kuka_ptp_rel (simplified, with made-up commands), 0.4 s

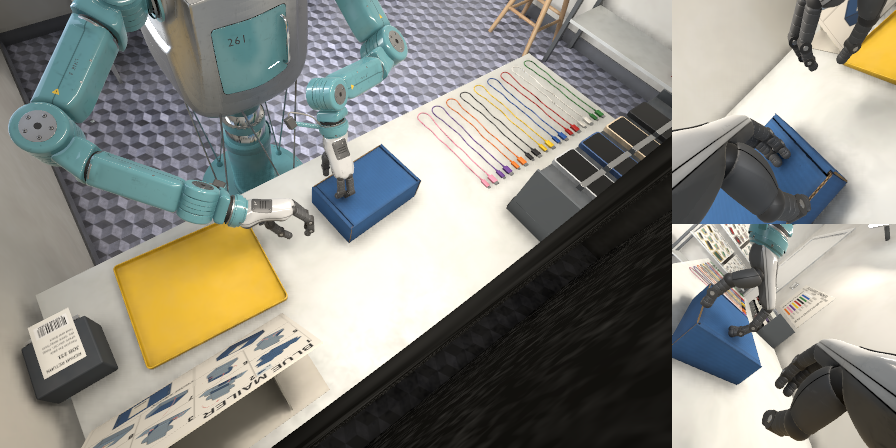R joints 71 56 -82 96 118 -17 -59, 570 -170 115, 35 32 -88, 42 78 45, 30, tips 15 24 124, 21 69 125, 5 69 125. L joints 63 10 -67 97 28 -93 64, 500 -16 91, -13 -1 -99, -99 11 13, 50, tips 15 -14 124, 21 -79 125, 4 -78 125. Torso joints 266. Base. Camera 928 -397 890, -36 34 -87, 61 79 6

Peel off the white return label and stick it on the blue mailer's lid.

R: PTP_REL {A1 -25.35, A2 11.99, A3 21.64, A4 12.02, A5 8.86, A6 8.97, A7 -11.30}
R: GRIP(29.7)
L: PTP_REL {A1 2.27, A2 0.38, A3 2.16, A4 1.97, A5 2.94, A6 -2.73, A7 -2.32}
L: GRIP(50.9)
L: SET_middle({middle_x 1.0, middle_y -1.0, middle_z 0.5})
